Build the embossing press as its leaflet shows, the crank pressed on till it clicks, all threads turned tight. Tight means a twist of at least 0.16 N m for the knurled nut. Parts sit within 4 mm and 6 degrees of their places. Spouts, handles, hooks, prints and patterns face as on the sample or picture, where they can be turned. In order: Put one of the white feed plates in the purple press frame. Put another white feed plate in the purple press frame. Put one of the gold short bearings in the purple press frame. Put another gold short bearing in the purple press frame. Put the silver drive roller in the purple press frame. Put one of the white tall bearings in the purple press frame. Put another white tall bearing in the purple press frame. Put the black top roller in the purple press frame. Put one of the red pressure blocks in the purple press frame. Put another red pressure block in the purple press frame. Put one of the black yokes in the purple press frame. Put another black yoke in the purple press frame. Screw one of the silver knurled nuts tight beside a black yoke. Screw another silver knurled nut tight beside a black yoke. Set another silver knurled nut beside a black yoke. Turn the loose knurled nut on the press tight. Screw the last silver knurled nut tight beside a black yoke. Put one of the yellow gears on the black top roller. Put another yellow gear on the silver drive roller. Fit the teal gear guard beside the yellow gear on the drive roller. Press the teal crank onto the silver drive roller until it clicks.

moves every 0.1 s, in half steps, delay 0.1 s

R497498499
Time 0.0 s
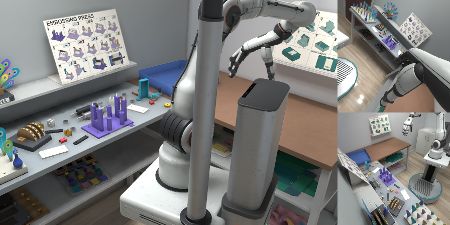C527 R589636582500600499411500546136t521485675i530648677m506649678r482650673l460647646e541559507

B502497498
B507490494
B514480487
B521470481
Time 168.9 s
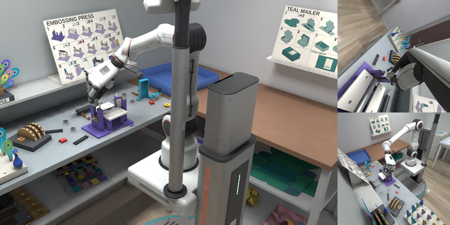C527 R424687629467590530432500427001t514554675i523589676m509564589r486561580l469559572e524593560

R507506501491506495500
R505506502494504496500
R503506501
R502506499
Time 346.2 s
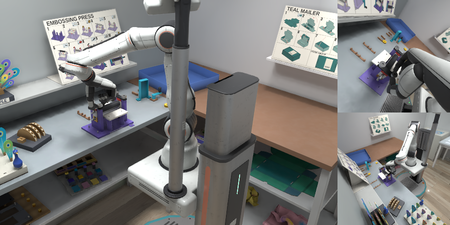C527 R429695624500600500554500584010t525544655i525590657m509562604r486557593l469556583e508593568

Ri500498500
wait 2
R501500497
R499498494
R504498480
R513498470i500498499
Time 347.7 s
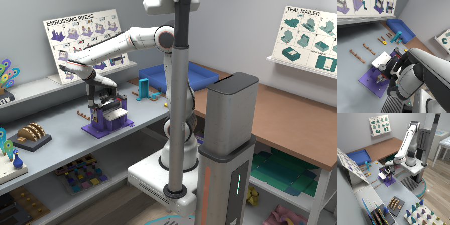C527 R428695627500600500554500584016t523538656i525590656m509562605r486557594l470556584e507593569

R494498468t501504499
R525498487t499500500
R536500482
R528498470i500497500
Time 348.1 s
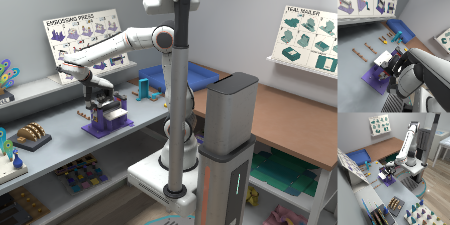C527 R427695624500600500554499584010t525545654i525592657m509562605r486557594l470556584e507593569

R528498494t500499500
R530498533i500496499
R509500533
R478500514i500500499
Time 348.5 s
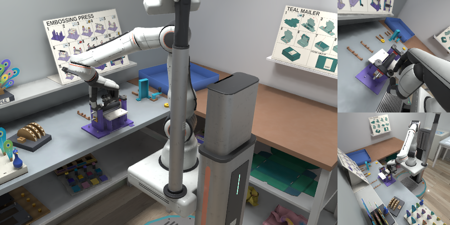C527 R433695623500600500554500584010t524544654i525589657m509562605r486557594l470556584e513593567

R469500518
R476500530t503504500
R476498506
R473498470t502508498
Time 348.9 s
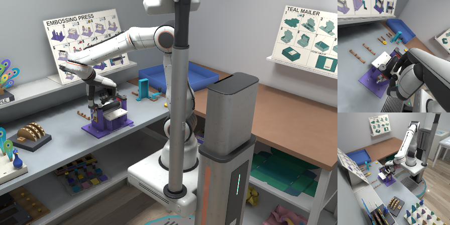C527 R428695627500600500554500584015t524539656i525589656m509562605r486557594l470556584e507593569

R496500467t501504499
R525500487t499500500
R536500482t499498500i500498500
R528498470t499498500
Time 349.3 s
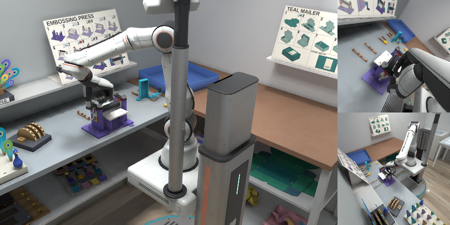C527 R427695624500600500554499584009t525546654i525591656m509562605r486557594l470556584e507593569

R526498495
R529500531i500496499
R509500535
R480498514i500500499
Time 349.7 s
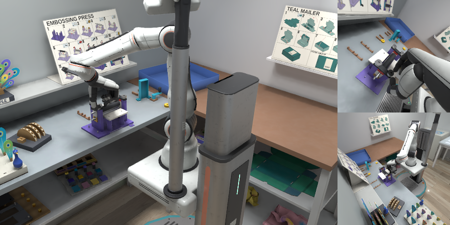C527 R433695623500600500554500584011t524543655i525589657m509562605r486557594l470556584e512593567

R469498518i500501500
R476500530t504504499
R476500506t504506499
R473498470t503508498
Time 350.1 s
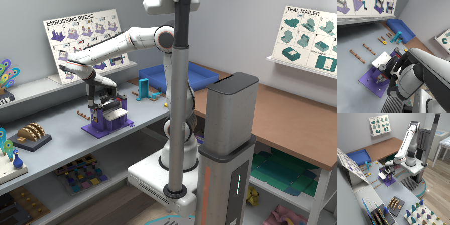C527 R428695627500600500554500584016t523538656i525590656m509562605r486557594l470556584e507593569

R493498466t501504499
R525498487t499500500
R534500483t498498500i500498499
R528500470i500497499
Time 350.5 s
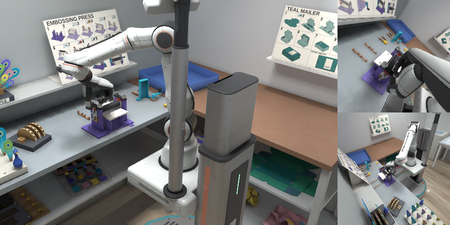C527 R427694624500600500554499584010t526546654i525592657m509562605r486557594l470556584e507593569

R528498494
R530498533i500495499
R509500535
R481500515i499500500
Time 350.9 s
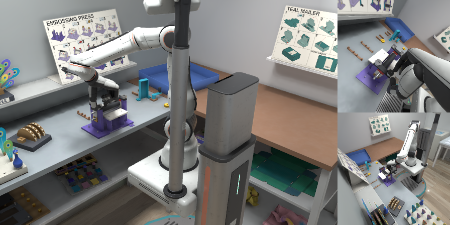C527 R433694623500600500554500584010t524544654i525589656m509562605r486557594l470556584e513593567

R469500518t503503500i500501500
R476500530t504504500
R476500506t504506499
R473498470
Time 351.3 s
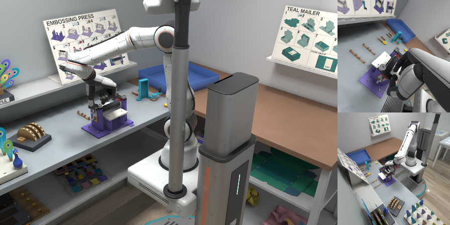C527 R428695627500600500554500584016t524539656i525589656m509562605r486557594l470556584e507593569

R493498466
R525498487t499500500
R534500483t499499500
R528500470i500497499
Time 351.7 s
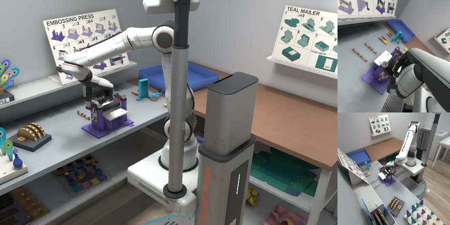C527 R427694624500600500554499584010t525545655i525592657m509562605r486557594l470556584e507593569

R528498494
R532498532i500495499
R509500535i500498500
R478500514i500501500
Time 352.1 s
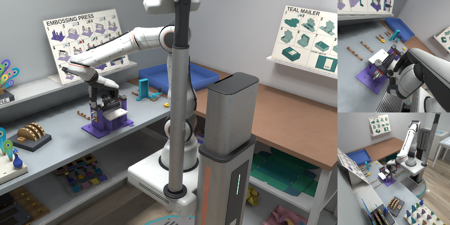C527 R433694623500600500554500584011t524543655i525589656m509562605r486557594l470556584e513593567

R469500518i500501500
R476500530
R476500506t504505499
R472498473t505509498
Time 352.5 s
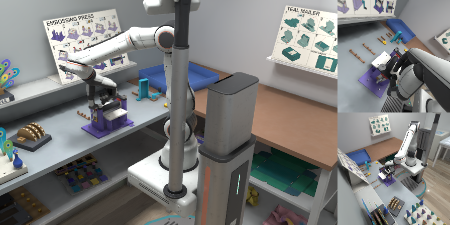C527 R429695627500600500554500584017t521538656i525589657m509562605r486557594l470556584e507593569

R492500468
R520498491t499500500
R529498502
R522500501t499499500
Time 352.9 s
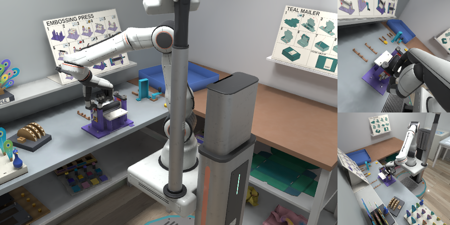C527 R427695624500600501554499584009t526546654i525591657m509562605r486557594l470556584e507593569

R511500504t500504500
R504500505t500504500
R502500504t500501499i500498499
Rt500506497i501493497m500500498r500500497l500500498
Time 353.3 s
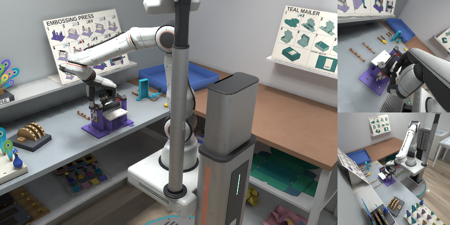C527 R429695624500600500554500584009t525545655i525590657m509562605r486557594l470556584e509593568

Rt501513494i502487494m500499495r500500496l500500496
R503500503t502518492i503484492r500500496
R503498503500502500500i503486493m500500495r500500496l501501496
R504498505500518500500t503518492i503485493m500500495r500500496l501501497
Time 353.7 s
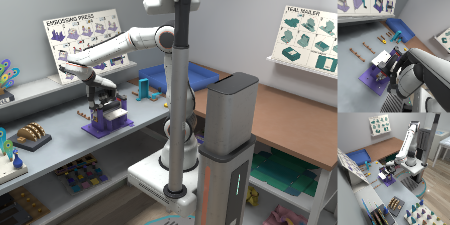C527 R429695624500600500554500584006t524546654i525586655m509561601r486557590l470556581e509593568

R504498505500538500500t502518492m500500496r500501496l501501497
R504498505500556500500m500500496r500501496l500501497
R503500503498568501500m500500496r499501496l500501497
R503500503498576501500m500500496r499501496l500501497
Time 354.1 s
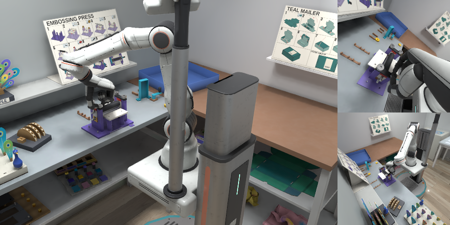C527 R429695624500600501573499568006t523546654i526585656m509561595r487558585l470558577e502594571

R503500501497578499500t505518492m500501497l500501497
R503500501497576499500
R503500501498574501500t507519492m500502498r500502498
R503500501498566501500
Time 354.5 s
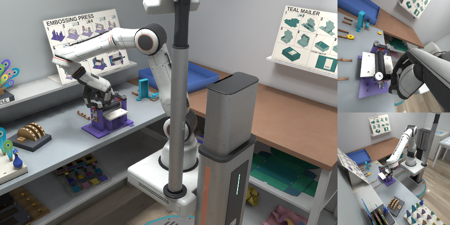C527 R429695624501600501598499520006t520546654i526585656m509562591r486558581l469559573e489599577

R503500501496554502500
R503498501500492500500t511519492r499502499
hold
hold
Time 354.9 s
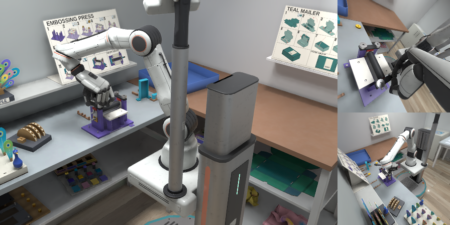C527 R429695624501600501600499494006t519547654i526585655m509564589r486560580l469559572e485601580

hold
hold
R503498501
hold
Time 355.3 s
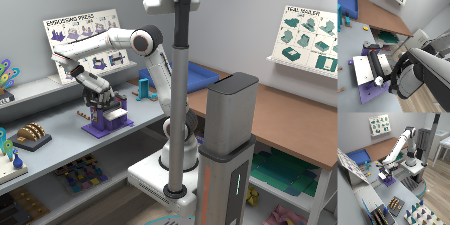C527 R429695623501600501600499499006t521547654i526585655m509564589r485561579l469559572e486600580

hold
hold
R503498501t508519491i502486493
hold
hold
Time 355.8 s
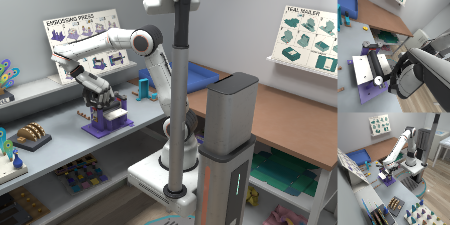C527 R429695623501600501600499499006t523547654i525585655m509564589r485561579l469559572e486600579

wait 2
R504498509t504509496i501493497r501500500l499500500
R504498514497498503500t499500500i500499500
R503498512497484503500t500499500i500501500
R502498510499464503500t501499500i500501500
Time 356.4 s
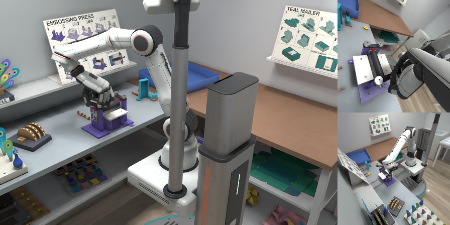C527 R429695623500600500600500501008t521545655i525586656m509564589r486561579l468559572e486600580

R502498505501438502500t503499499i500501499r499500500l501500500
R505498502500418500500t502498499i500502499
R506498499500412500500
R504498500503414501500t500501500i500499500
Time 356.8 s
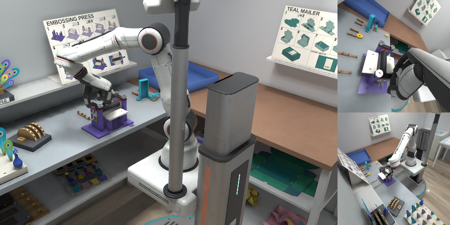C527 R429695624500600499587500549012t523543654i525589655m509564589r486561579l468559572e493597574

R504496500503430501500
R504496500501450502500i500499500
R501498497501474502500t500502500
R500500491t500503500
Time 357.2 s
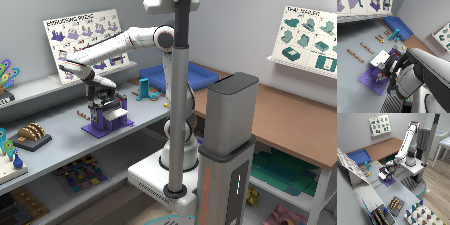C527 R429694624500600500557500582012t523542655i525588655m509564589r486561579l468559572e507593569

R504498479
R514498472t499501500
R528500498500500500500t500499500i501496499
R530500533t500499500
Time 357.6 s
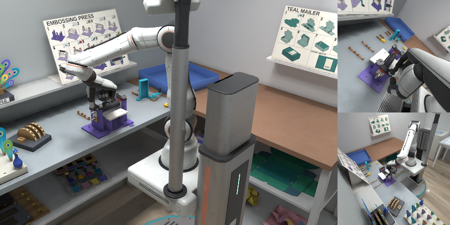C527 R431694621500600500555500583011t523545655i525590656m509564589r486561579l468559572e510593568

R506500532m500499503r500499502l501500502
R478498514i499501501m500498507l502497504
R470498520t504503499r500499502
R473498532t507503499r500499503l500500502
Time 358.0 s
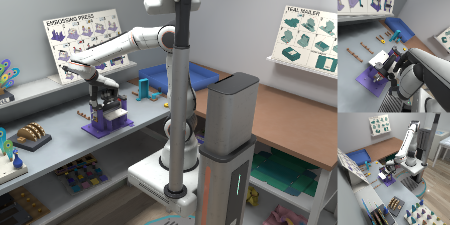C527 R431694625500600500555500584013t519541655i525588656m509562594r486560582l469557575e511593568

R472500506t507507498l500500502
R471500474t508511497r500499502
R498500470t502505499m500500501r500499502l501500502
R527498486t499499500i500501500m500500505r500500503l501500502
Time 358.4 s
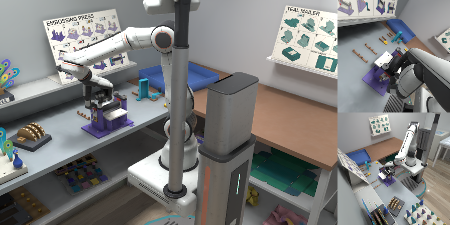C527 R425694624500600501555499584009t526546654i525590657m509562596r486559585l469556577e505594569

R538500478t498498501r500500503l501500502
R539500465t498498501i499501500r500500503l500500502
R551500486r500499502l500500502
R547500521
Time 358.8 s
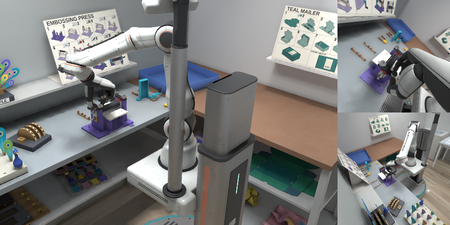C527 R430695622500600500554500584011t524544655i525593657m509562601r486558589l469557580e509593568

R507498530m500500501r500499502l501499501
R473500514m499500502r500500503l501499502
R468500521r500500502
R475498531t506503499
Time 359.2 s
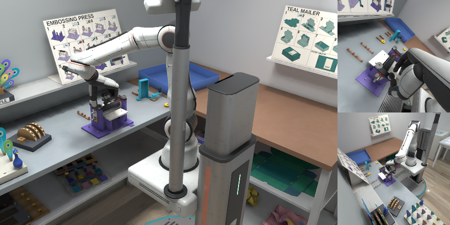C527 R431695625500600500555500584013t519541655i525589656m509562602r486557591l470555582e511593568

R474498505t506506498m500500501
R472498473t506510497
R496500471t502504499
R522500490t499500500m500500502r500500501l500500501
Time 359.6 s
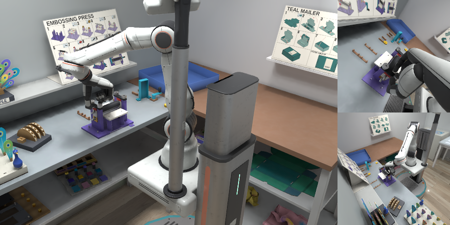C527 R425694624500600501555500583009t526545654i525590657m509561603r486557592l470555583e505594569

R531500501
R521498504t498500500i499500500m500501502r500500502l500500502
R509498505t499504500m500501501
R504502505t500504499i501496499m500501500r499500500l501500500
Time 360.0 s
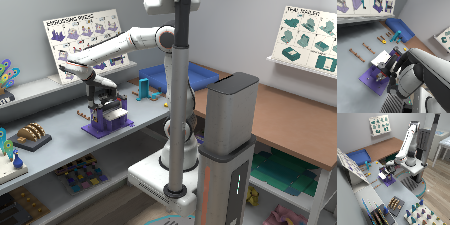C527 R429694624499600500555500584011t525544655i525590657m509562605r486557593l469555585e509593568

Rt501510496i502489496m500500496r500500496l501501496
Rt502516493i503484493m500500495
Rt502518492i502486493m500500495r500500496l501501496
Rt502519492m500500496r500500496l501501496
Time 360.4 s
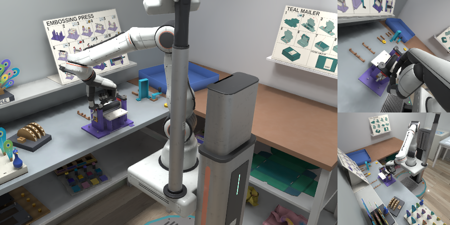C527 R429695624500600500555500583007t525545654i526585655m509562600r486557590l470556581e509593568

R504500505500504500500i503486493m500500496r500500496
R503500503500518500500m500500496r500501496l500501497
R503500503498538501500m500500496r500501496l500501497
R503500503497558499500m500500496r500501496l500501497
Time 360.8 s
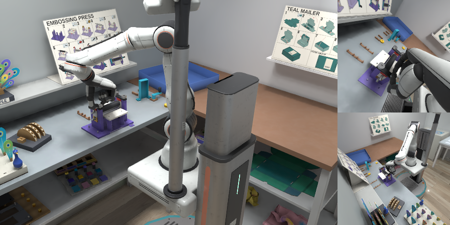C527 R429695624500600501562500578006t524546654i527585656m509562595r486558585l470558577e507593569

R503500503497570499500m500500496r499501496l500501497
R503502501498576501500
R503502501498576501500t508519492m500502498r499502498l500501498
R503502501497578499500
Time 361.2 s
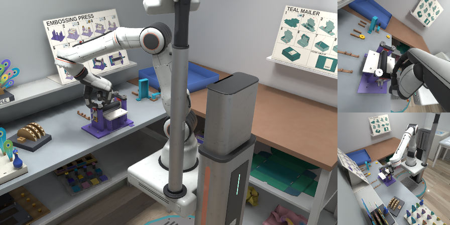C527 R429694624499600501592500538006t519546654i527585655m509562591r486559580l469559573e495596574

R500502504497574499500
R501502502497566499500
R503504501497552499500
R502504499498534501500
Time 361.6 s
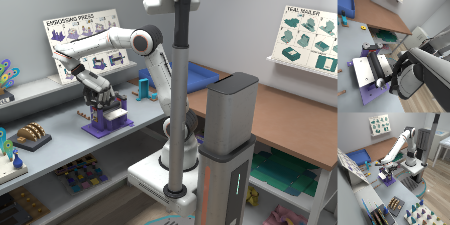C527 R429694625500600501600500490007t517547654i527585656m509564590r485560580l469560572e486601580

R502498499500492500500t513518492m500500499r500501499
hold
hold
hold
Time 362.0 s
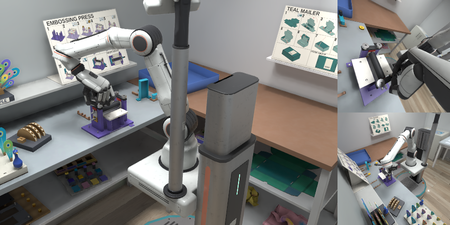C527 R429694625500600501600500491007t519547654i527586656m509564589r486561579l469560572e485601581

hold
Rt509513495i501489494
Rt503504499i500497499
Rt500499500i500501500
Rt500498500i500502500
Rt500498500i500502500
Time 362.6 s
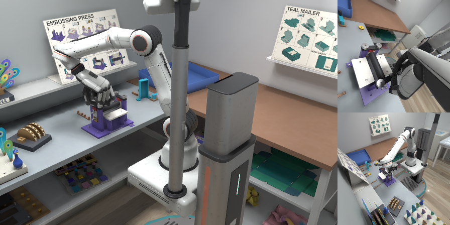C527 R429694624500600501600500491008t518546654i527586656m509564589r486561579l469560572e485601581

Rt500497500i500503500
Rt501494500i499506500m500499503r500499502l500499502
Rt504494500i498506500m500499508r500498506l501498505
Rt504497501i498504500m500499508r500498505l502496506
Rt503499501i498501500m500500509r500498509l501498507
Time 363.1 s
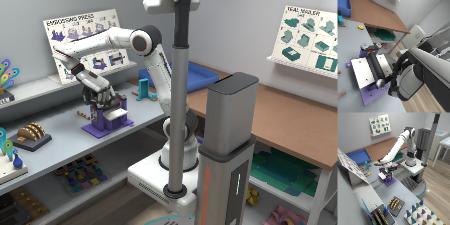C527 R429694625500600501599500490017t520540654i526593656m509563593r486559582l469558574e485601581

Rt502500500m500500508
R503492503500498500500m500499506r500499506l500500504
R508484512503496501500m500499504r500500503
R512474532503492501500r500500502l501500502
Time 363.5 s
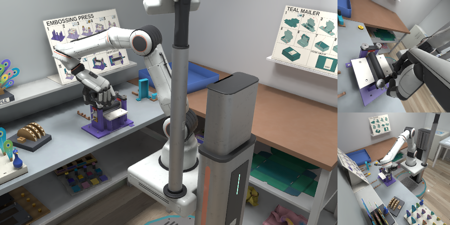C527 R429694625501600501600500490018t523539654i524594656m509562603r486557591l469556582e485601581

R518470555503486501500t500497500i499504500l501500502
R524468577504480500500t500495500i499505500r500500501
R529472592506476499500
R529478599509474500500i500502500
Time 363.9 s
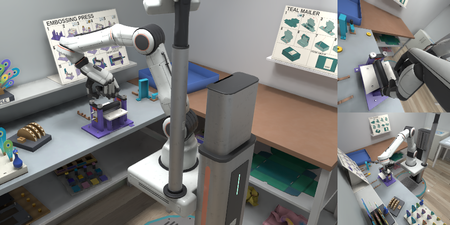C527 R432688636500600503600500501022t523536654i524598656m509561605r486557593l470556584e488600582

R531484602509474500500
R531492602509474500500
R531498602510474502500
R530504601510474502500
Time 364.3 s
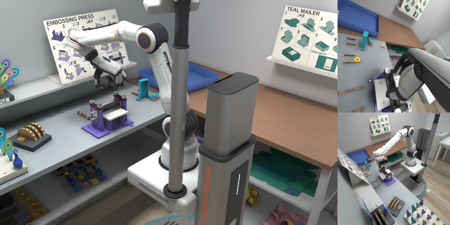C527 R438684658498600507598500520025t523534654i524599656m509561605r486557594l470556584e491599585

R529514594510474502500
R527534584510474502500
R525556574511474504500
R521572565509474505500
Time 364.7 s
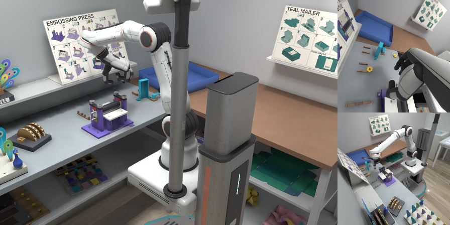C527 R444688679495599510592500539025t523534654i524599656m509561605r486557594l470556584e494599588

R519582562509474505500
R519584557509474505500
R518582554509476505500
R513574549509480505500
